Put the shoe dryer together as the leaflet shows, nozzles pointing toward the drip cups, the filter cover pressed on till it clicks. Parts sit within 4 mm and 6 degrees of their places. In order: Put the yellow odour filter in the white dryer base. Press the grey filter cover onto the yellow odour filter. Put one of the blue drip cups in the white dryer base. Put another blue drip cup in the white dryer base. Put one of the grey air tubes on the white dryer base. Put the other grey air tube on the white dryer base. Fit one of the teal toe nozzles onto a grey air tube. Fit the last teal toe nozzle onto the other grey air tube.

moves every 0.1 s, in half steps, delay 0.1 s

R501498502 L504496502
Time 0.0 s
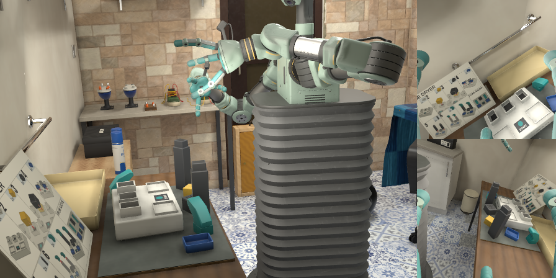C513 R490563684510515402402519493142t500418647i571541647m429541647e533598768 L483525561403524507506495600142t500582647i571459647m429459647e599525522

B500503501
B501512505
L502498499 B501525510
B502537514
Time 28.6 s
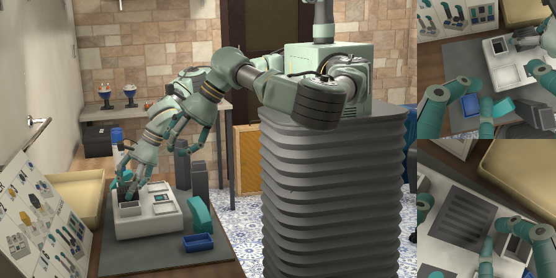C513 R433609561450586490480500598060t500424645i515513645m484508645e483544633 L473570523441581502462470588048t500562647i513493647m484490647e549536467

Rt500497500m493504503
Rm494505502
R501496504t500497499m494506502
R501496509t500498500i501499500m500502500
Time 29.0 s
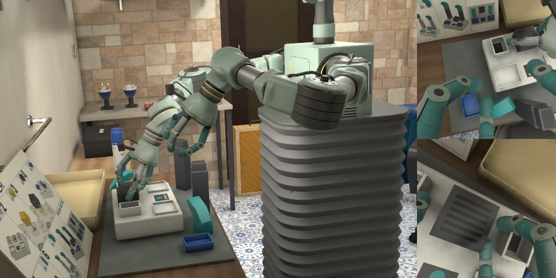C513 R433609561450586490480500598069t500421645i517513646m477513647e483544633 L473570523441581502462470588048t500562647i513493647m484490647e549536467

R501488512t500500501i501498501m502499500
R504478509t500502501m503498499
R505468511t500502501i501498500
R507464514499502496500t500502501
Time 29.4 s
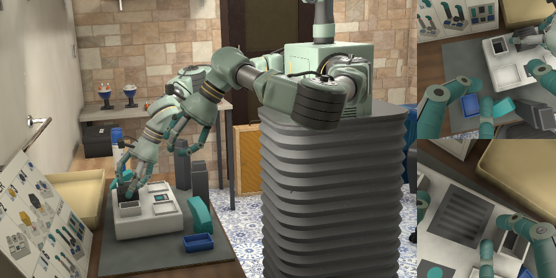C513 R433608562450586490480500598069t500420645i518512647m477513647e483543635 L473570523441581502462470588048t500562647i513493647m484490647e549536467

R511464531498504489500i500499500
R516466552498508482500
R519476577496512473500
R521486595497516463500
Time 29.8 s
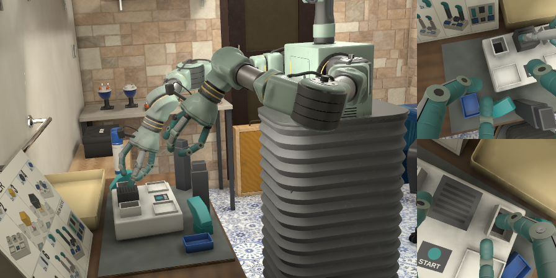C513 R435601569456590491484503599067t500422646i518511647m478513646e482539640 L473570523441581502462470588048t500562647i513493647m484490647e549536467

R523496605498520458500
R524502607499522452500
R524508607501524451500
R523514608501524451500
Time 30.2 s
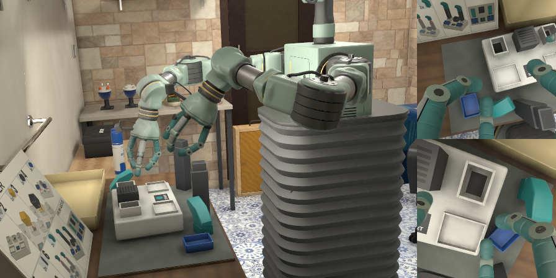C513 R439601585477597493496506600067t500422646i518511647m478513646e480537654 L473570523441581502462470588048t500562647i513493647m484490647e549536467

R523524605503522454500
R522538599505520458500
R518552580506516467500
R513564551504512478500
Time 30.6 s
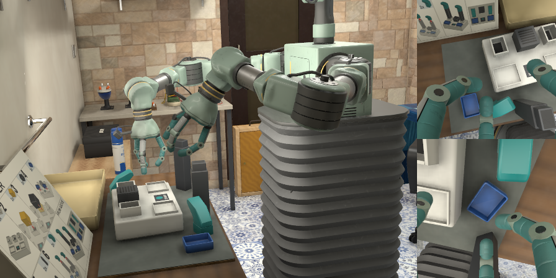C513 R444607606509600496513503599067t500422646i518511647m478513646e481539665 L473570523441581502462470588048t500562647i513493647m484490647e549536467

R509564528503508486500
R507554510
R504534502
R503516501
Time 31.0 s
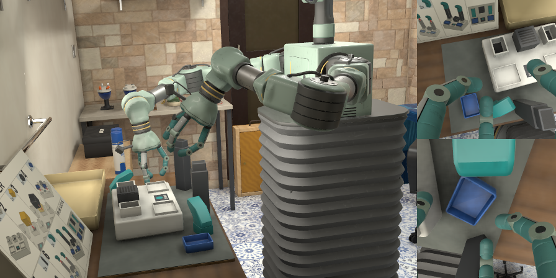C513 R446617611518598497518500598067t500422646i518511647m478513646e481545666 L473570523441581502462470588048t500562647i513493647m484490647e549536467

hold
hold
Rt500502500i498499500
Rt500505500i497498500m503498500
hold
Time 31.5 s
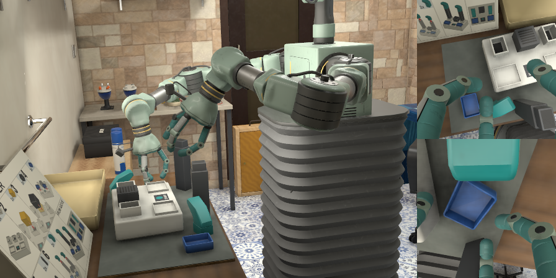C513 R446619611517598497518500598065t500424646i517510647m478513646e482547665 L473570523441581502462470588048t500562647i513493647m484490647e549536467

Ri497498500
Ri497498500m503498501
Ri497498500m503498501
hold
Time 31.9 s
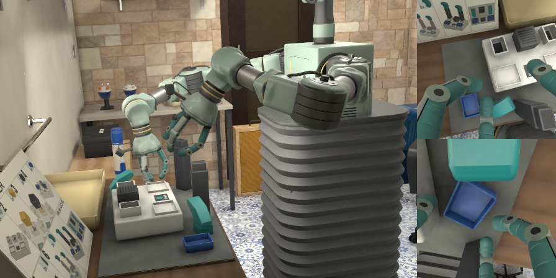C513 R446619611517598497518500598057t500427646i514508647m482510647e482547665 L473570523441581502462470588048t500562647i513493647m484490647e549536467

Rm504498500
Rm504498499
Rm504498499
hold
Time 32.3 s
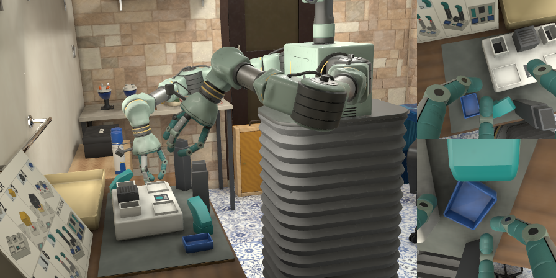C513 R446619611517598497518500598053t500427646i512507647m486508647e482547665 L473570523441581502462470588048t500562647i513493647m484490647e549536467

Rm502499500
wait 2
R504514502500502500500
R504530502499504503500
R507538503
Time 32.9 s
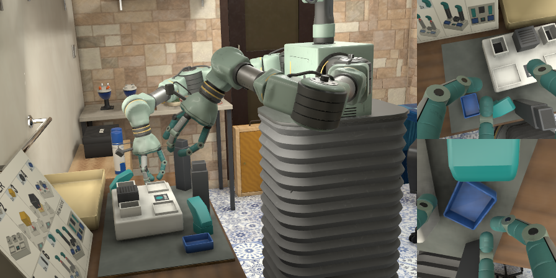C513 R446620611517598497518500598051t500427646i512507647m488507647e482547665 L473570523441581502462470588048t500562647i513493647m484490647e549536467

R507532503500502500500
R504518502500502500500
hold
hold
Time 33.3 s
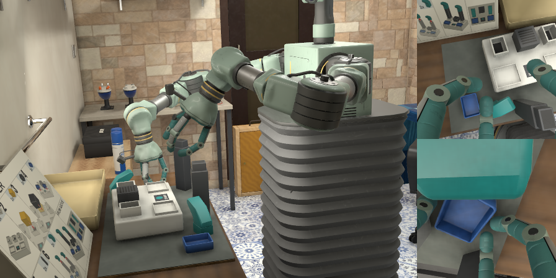C513 R446626611517599497520500598051t500427646i512507647m488507647e482551665 L473570523441581502462470588048t500562647i513493647m484490647e549536467

hold
Rt500514500i496498500m504498500
Rt500515500i495497500m505497500
Rt500514500i495497500m505497500
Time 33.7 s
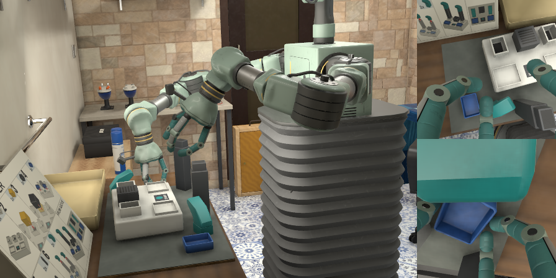C513 R446627611517599497520500598043t500435647i511506647m490506647e482551665 L473570523441581502462470588048t500562647i513493647m484490647e549536467

Rt500504500i495497499m501499499
Rt500505500i498498498m503498498
Rt500510500i493495495m508494495
Rt500515500i489492493m512492493
